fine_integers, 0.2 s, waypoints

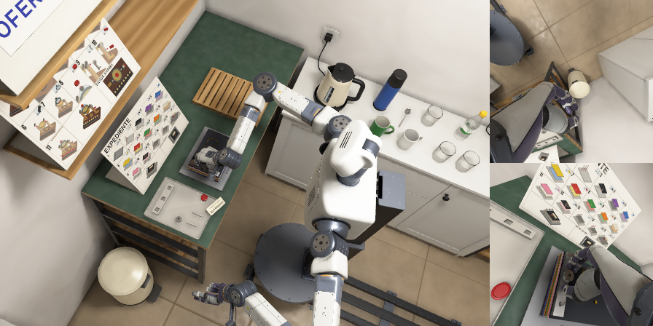R 552 -140 90, 2 -5 -100, 92 -40 4, 33, tips 15 23 124, 24 70 125, 6 70 125, -10 41 60, -22 40 55. L 462 402 160, 95 -3 -31, 31 1 95, 10, tips 15 -34 124, 24 -59 125, 7 -60 125, -10 -40 66, -21 -39 59. Camera 398 645 1703, -1 -46 -89, -98 -17 10
55196,-13982,9034,25791,16957,-159,3269,1528,2268,12432,2370,7034,12515,608,7040,12543,-1014,4082,6006,-2202,4010,5453,46239,40246,15991,14339,14219,10137,989,1522,-3444,12437,2353,-5908,12511,664,-5958,12511,-1000,-4030,6563,-2122,-3892,5929

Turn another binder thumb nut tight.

55228,-14032,9144,20850,22833,-23,3269,1543,2239,12414,2369,7057,12514,601,7017,12538,-1017,3978,6241,-2095,3927,5791,46276,40278,15958,14341,14234,10141,979,1520,-3446,12435,2352,-5891,12506,646,-6040,12521,-1011,-4025,6539,-2089,-3895,5936
